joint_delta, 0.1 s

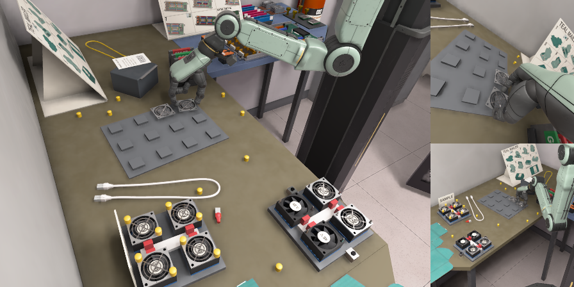R joints 42 -4 111 12 -72 -20, 454 -261 33, 0 0 -100, 92 -38 0, 30, tips 19 22 148, 20 90 150, 8 52 89, -13 49 80. Torso joints 745. Base. Camera 889 398 594, -48 -55 -69, -79 61 5

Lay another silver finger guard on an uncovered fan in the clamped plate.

R500500499500502500499t500501500i500498500m500500500r500500499
